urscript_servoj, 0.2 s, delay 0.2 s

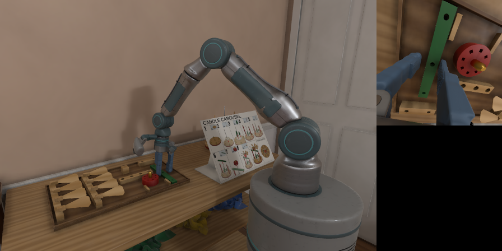R joints -30 42 101 11 34 16, 510 310 30, -1 12 -99, -10 99 12, 40. Torso joints 153. Base. Camera -388 686 507, 83 -49 -25, -51 -86 0
servoj([-0.5280, 0.7299, 1.7712, 0.1892, 0.5974, 0.2730])
rq_move(140)
set_torso([0.153])
set_base([0.000, 0.000, 0.0000])

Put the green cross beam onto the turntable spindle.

servoj([-0.5287, 0.7442, 1.7779, 0.1891, 0.5692, 0.2720])
